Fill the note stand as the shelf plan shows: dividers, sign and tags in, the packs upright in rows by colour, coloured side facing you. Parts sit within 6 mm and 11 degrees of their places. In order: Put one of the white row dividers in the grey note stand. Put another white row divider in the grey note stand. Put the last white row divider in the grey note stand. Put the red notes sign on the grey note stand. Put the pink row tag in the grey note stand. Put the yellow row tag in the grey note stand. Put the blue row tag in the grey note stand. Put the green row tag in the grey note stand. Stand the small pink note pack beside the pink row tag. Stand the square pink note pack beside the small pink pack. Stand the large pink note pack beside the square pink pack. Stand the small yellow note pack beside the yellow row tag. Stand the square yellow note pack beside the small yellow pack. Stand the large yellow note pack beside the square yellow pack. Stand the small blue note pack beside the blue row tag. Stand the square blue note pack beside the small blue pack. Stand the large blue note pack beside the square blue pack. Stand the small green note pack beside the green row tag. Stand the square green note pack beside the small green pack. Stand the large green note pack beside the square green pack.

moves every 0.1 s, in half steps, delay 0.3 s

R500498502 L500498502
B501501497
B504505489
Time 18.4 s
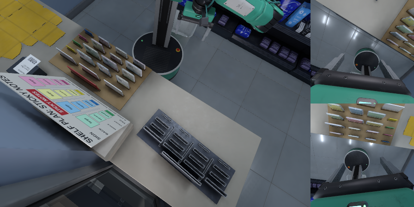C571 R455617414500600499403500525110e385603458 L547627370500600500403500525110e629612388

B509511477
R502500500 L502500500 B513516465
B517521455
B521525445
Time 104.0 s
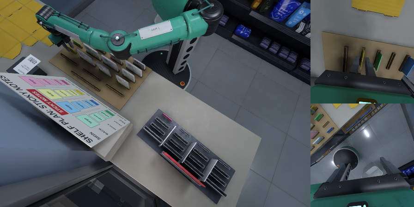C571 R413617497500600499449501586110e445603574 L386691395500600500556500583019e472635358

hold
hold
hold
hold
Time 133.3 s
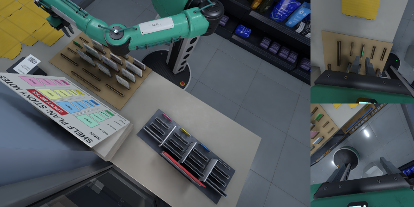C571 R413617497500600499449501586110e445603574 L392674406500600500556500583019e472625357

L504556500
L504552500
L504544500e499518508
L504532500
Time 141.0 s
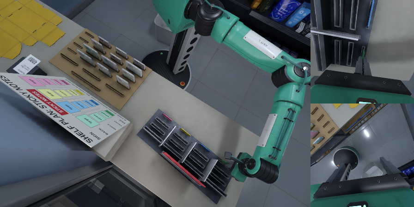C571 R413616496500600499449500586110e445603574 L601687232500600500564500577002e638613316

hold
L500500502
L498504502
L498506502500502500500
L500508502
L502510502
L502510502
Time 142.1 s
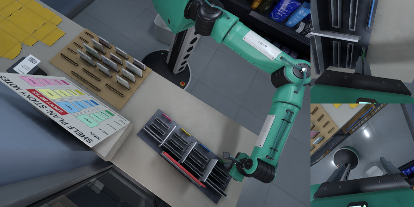C571 R413616496500600499449500586110e445603574 L601690232500600500565500576002e637613316

L502510502
L502508502
L500498502
hold
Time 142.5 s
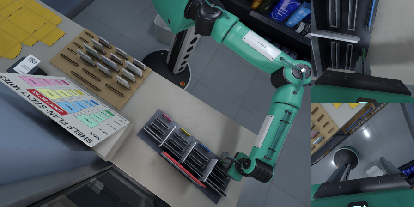C571 R413616496500600499449500586110e445603574 L601692232500600500565500576002e637613315

hold
hold
hold
hold
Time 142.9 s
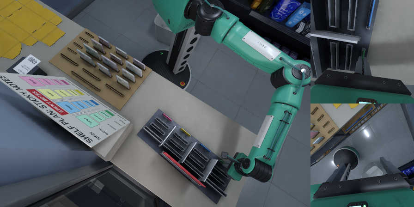C571 R413616496500600499449500586110e445603574 L601692232500600500565500576002e637613315

L500498502500500500514
L500498502500500500509
hold
L502488502
L502474502
L500454502
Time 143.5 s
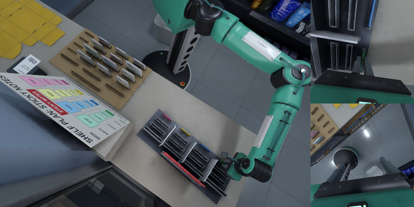C571 R413616496500600499449500586110e445603574 L601693232500600500565500576011e637613315

L500436502
L491430515
L475438534500500500513
L456454556
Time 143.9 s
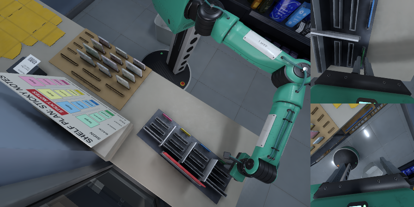C571 R413616496500600499449500586110e445603574 L601686232500600500565500576011e637612316

L444472575
L433484584e522498526
L427494584e513504515
L424498582502498502500
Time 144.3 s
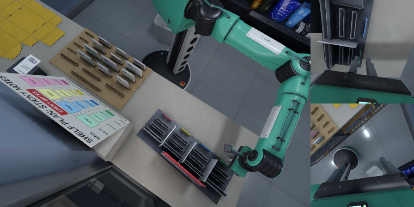C571 R413616496500600499449500586110e445603574 L594675240500600500565500576024e641610320

L422498581
L420498581502498502500
L418498579500498500500
L416498577500496500500e486508481
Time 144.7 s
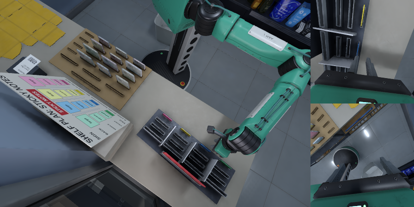C571 R413616496500600499449500586110e445603574 L579673258500600500564500577024e644609324

L418498575502496502500e478514474
L418498575502496502500e476512470
L418498575e463512461
L418496575500496500500e458512457
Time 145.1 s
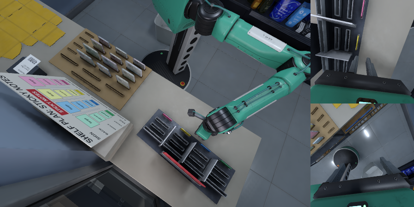C571 R413616496500600499449500586110e445603574 L562673274500600499562500578024e643609322

L418498577
L420498577502496502500
L420498577502496502500
L424498578502496500500
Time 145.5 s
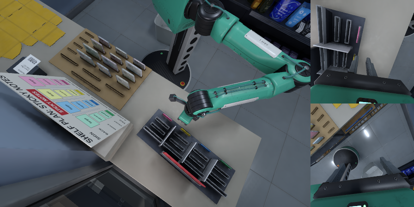C571 R413617496500600499449500586110e445603574 L544673290501600499560500580024e636612314

L424496580500496500500
L426496580
L426498582500498502500
L431498586502498500500
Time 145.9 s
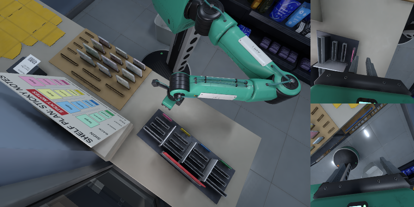C571 R413616496500600499449500586110e445603574 L527672306501600500558500581024e623616303

L433498590502498500500e386522459
L439498589e383518467
L441496593e376514474
L445498595
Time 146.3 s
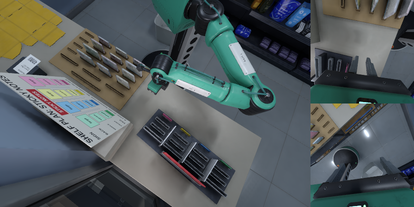C571 R413616496500600499449500586110e445603574 L512672324501600500556500583024e602622293

L448498599
L454498602
L460498602
L468500597
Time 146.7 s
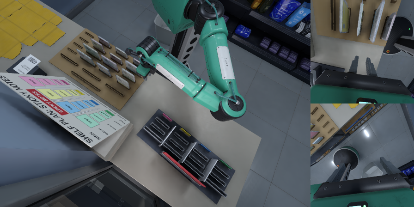C571 R413617497500600499449500586110e445603574 L499672344500600499556500583024e576625287

L475500586
L485504565
L491512541
L498512520
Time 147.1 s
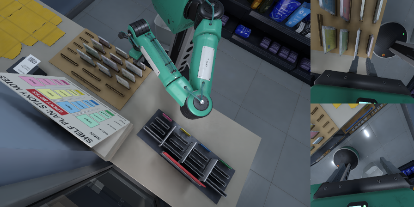C571 R413617497500600499449500586110e445603574 L491672365500600499556500583024e548629289

L503506508
hold
hold
hold
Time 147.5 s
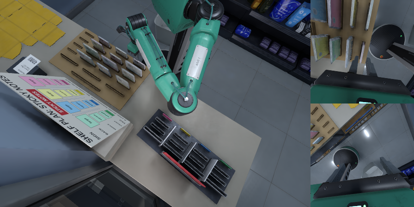C571 R413617497500600499449501586110e445603574 L489674373500600500556500583024e535632293

hold
L502500498
L504500496
hold
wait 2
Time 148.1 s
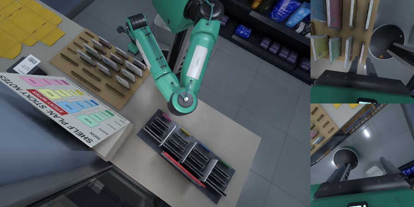C571 R413617497500600499449501586110e445603574 L489674372500600500556500583024e535632293

L504520500
L504540498e510516499
L504552498
L502552498
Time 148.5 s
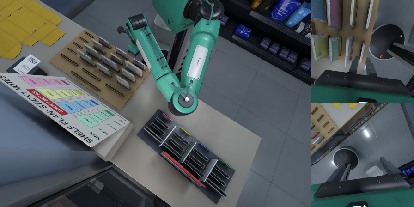C571 R413617497500600499449501586110e445603574 L489674372500600500556500583024e536632293

L504544500
L504530500
L502514500
L502504500
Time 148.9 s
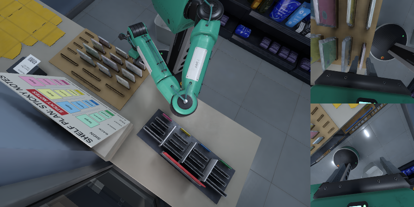C571 R413617497500600499449501586110e445603574 L490685372501600500556500583024e538637293

hold
L502498500500500500476
hold
hold
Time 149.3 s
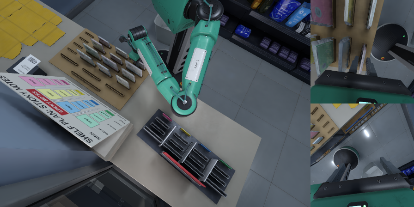C571 R413617497500600499449501586110e445603574 L490688372500600500556500583024e539639293

hold
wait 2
L504484500
L504464500
L502444498
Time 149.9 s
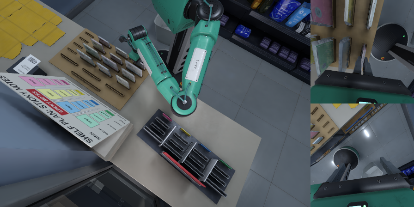C571 R413617497500600499449501586110e445603574 L489688372500600500556500583007e538639293

L502428494
L506418473
L512416451
L517430434
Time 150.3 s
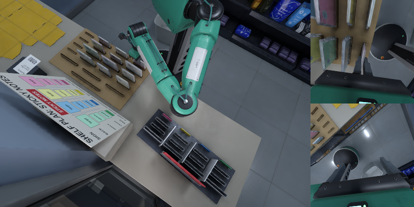C571 R413617497500600499449501586110e445603574 L490682372500600500556500583007e538636293

L518448426500502500500
L521474416
L529492407500502500500
L536500401500504500500e620492494
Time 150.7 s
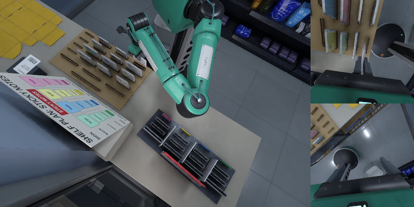C571 R413617497500600499449501586110e445603574 L491665363500600500556500583007e546626289

L542500396498506500500e619484502
L544504396498508500500
L546510396498508500500
L546518400498506500500
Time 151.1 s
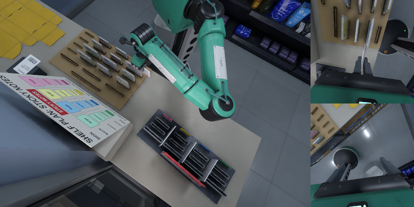C571 R413617497500600499449501586110e445603574 L497662344500600501558499581007e569624287

L548522400498506500500
L548522402
L548522402500502500500
L546522402
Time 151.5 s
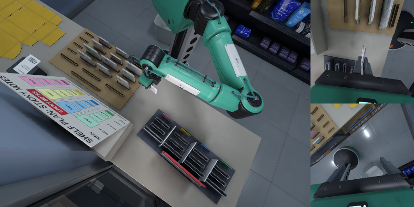C571 R413617497500600499449501586110e445603574 L506664322500600500562500578007e593622290

L546524404498502500500
L539528415
L532532427
L522534452
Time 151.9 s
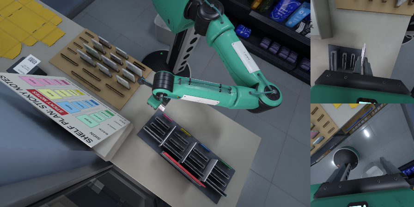C571 R413616497500600499449501586110e445603574 L515670300500600501564499577007e608620296

L512532475
L505520490
L502506498
hold
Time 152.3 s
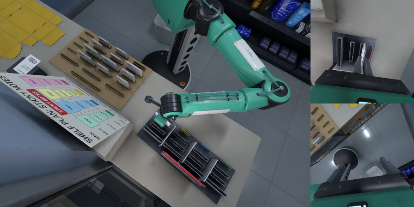C571 R413616496500600499449500586110e445603574 L522676285500600500565500576007e614619298

hold
hold
hold
L500498502
L500496504
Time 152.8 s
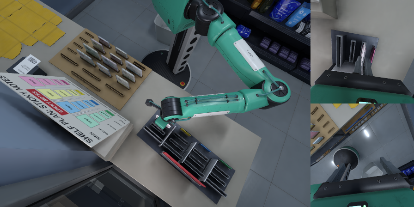C571 R413616496500600499449500586110e445603574 L523679284500600500565500576007e615619299

hold
L500498502
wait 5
L502500502
L504504500
L504508500500498500500
L502508502
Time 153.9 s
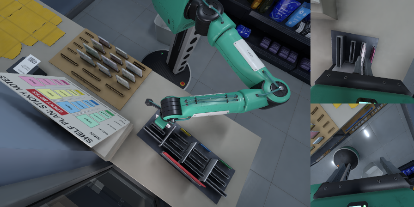C571 R413616496500600499449500586110e445603574 L522679284500600500565500576007e614619298

L502510502
L502510502
L502510500
L502510500
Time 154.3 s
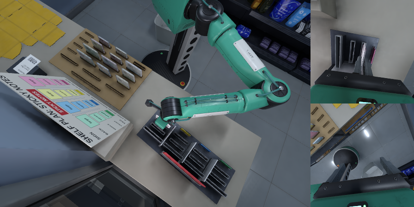C571 R413616496500600499449500586110e445603574 L523681284500600500564500577007e614619299

L502510502
L502510502
L500510502
L500510500
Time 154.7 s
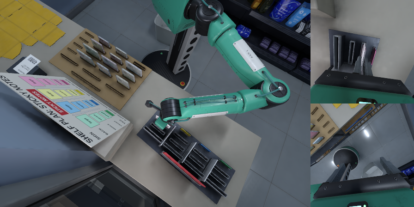C571 R413616496500600499449500586110e445603574 L523683284500600500564500577007e614619298

L502510500
L502508502
L502498502
hold
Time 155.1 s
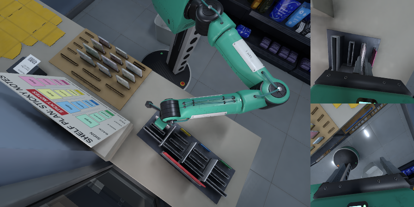C571 R413616496500600499449500586110e445603574 L523686284500600500564500577007e614619298

hold
hold
hold
hold
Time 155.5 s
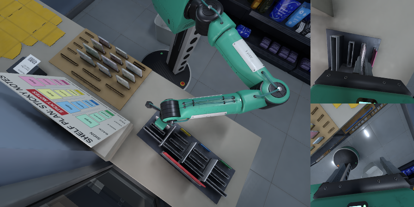C571 R413617496500600499449500586110e445603574 L523686284500600500564500577007e614619298

L500498502500500500514
L500498502500500502509
hold
L502498500500500500500
hold
L502488502
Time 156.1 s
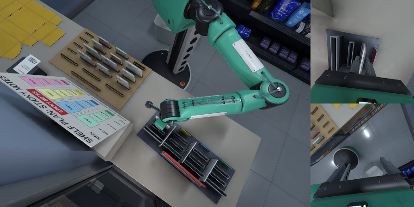C571 R413616496500600499449500586110e445603574 L523686284500600500564500577017e614619298

L502474502
L497460508
L487450517
L469456539
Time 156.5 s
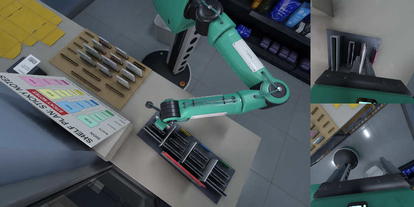C571 R413616496500600499449500586110e445603574 L523686284500600500564500577016e614619298

L447470564500500500508
L432482582
L429486586
L429488588
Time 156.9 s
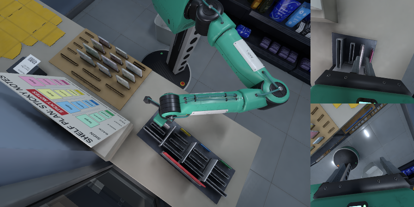C571 R413616496500600499449500586110e445603574 L520677288500600500564500577016e612619297

L427488590502498500500e403522472
L427490590e394520476
L429490588500496500500e394518480
L429494588500496502500e385518489
